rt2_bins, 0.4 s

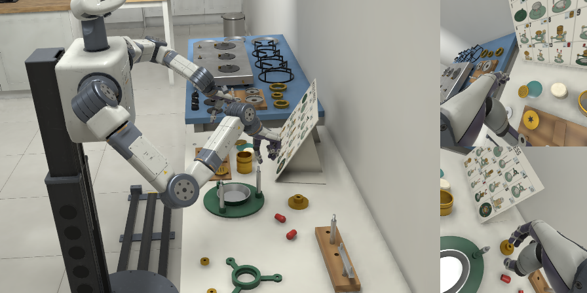R 566 -25 189, 2 -3 -100, 86 52 0, 31, tips 15 24 124, 24 70 125, 6 70 125, -10 40 66, -22 40 59. L 442 356 171, 0 0 -100, -70 -71 0, 96, tips 15 28 114, 21 -122 114, 4 -123 115, -12 -122 112, -29 -119 91. Base. Camera 390 -1559 1047, 1 89 -47, 100 -4 -4

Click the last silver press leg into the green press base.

0 180 50 138 130 130 128 172 128 128 128 128 128 128 128 128 128 128 128 128 129 127 129 128 128 128 128 128 128 0 128 128 128 128 128 128 128 128 128 128 128 128 128 128 128 128 128 128
